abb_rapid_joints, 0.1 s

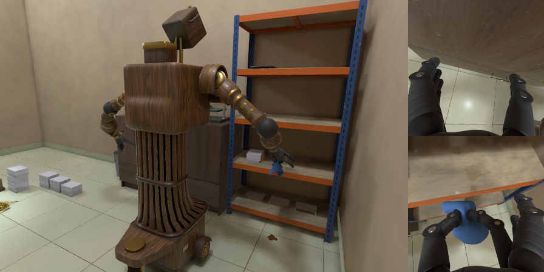R joints -28 54 105 14 -40 130, 461 -536 537, 62 -24 -74, -18 -97 16, 2, tips 0 -30 145, 23 77 145, 0 -10 141, -23 77 145. L joints -22 60 47 141 -44 17, 356 738 490, 67 -14 -73, 11 -95 28, 126, tips 0 76 145, 23 -74 147, 0 -74 147, -23 -74 147. Torso joints 526. Camera -1071 -753 1029, 87 45 -21, 47 -88 2
T_ROB_R: MoveAbsJ [-27.6,54.0,104.9,14.1,-40.3,130.3], vmax, fine, tool0;
T_ROB_R: g_MoveTo 2.2;
T_ROB_R: Set_thumb [0.0,-29.9,144.5];
T_ROB_R: Set_index [23.0,77.0,145.2];
T_ROB_R: Set_middle [0.0,-10.0,141.0];
T_ROB_R: Set_ring [-23.0,77.2,145.3];
T_ROB_L: MoveAbsJ [-21.7,60.4,47.1,140.9,-44.2,16.8], vmax, fine, tool0;
T_ROB_L: g_MoveTo 126.1;
T_ROB_L: Set_thumb [0.0,75.7,144.9];
T_ROB_L: Set_index [23.0,-74.1,146.5];
T_ROB_L: Set_middle [0.0,-74.1,146.5];
T_ROB_L: Set_ring [-23.0,-74.1,146.5];
Set_torso [526.0];

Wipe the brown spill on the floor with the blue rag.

T_ROB_R: MoveAbsJ [-27.5,53.8,104.7,14.2,-40.2,130.0], vmax, fine, tool0;
T_ROB_R: g_MoveTo 0.0;
T_ROB_R: Set_thumb [0.0,-18.9,141.4];
T_ROB_R: Set_index [23.0,76.7,145.3];
T_ROB_R: Set_middle [0.0,-18.2,136.5];
T_ROB_R: Set_ring [-23.0,76.7,145.0];
T_ROB_L: MoveAbsJ [-21.4,60.2,46.8,140.6,-44.3,16.8], vmax, fine, tool0;
